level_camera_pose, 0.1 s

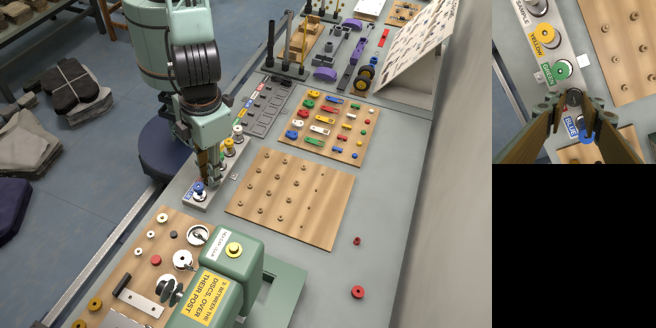R -96 755 609, 0 100 0, 59 0 -81, 30. Base. Camera 1590, 0 76 65, 100 0 0
R476689402500600500559500419030 B500500500

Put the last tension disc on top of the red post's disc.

R476689402500600500559500419045
